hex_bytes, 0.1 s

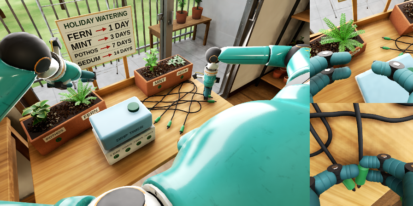R 254 606 665, 4 100 -3, 34 2 94, 2, tips 0 -11 127, 12 6 129, -12 11 131. L -245 312 426, -9 74 67, 99 0 14, 26, tips 0 22 129, 12 -21 130, -12 -21 130. Base. Camera 616, -2 70 72, 100 2 0

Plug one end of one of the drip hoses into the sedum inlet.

82F8487BB7EF85E610FFF80080080080080080080080E809800800800800800800CBE800800800800800800800800800800800800
